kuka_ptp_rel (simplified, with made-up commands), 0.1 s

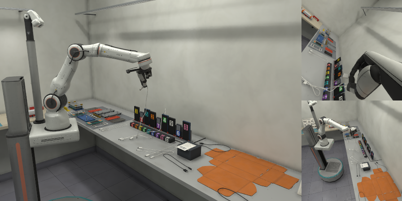R joints 25 22 80 -90 -106 94, 654 -42 1229, 28 28 -92, 10 94 31, 0, tips 24 56 155, 26 74 157, 10 64 90, -14 61 80, -31 60 72. Torso joints 577. Base. Camera 106 -1652 1538, 34 91 -24, 94 -35 -1

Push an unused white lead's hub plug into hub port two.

PTP_REL {A1 -0.70, A2 -0.22, A3 -3.29, A4 -0.01, A5 -3.41, A6 0.03}
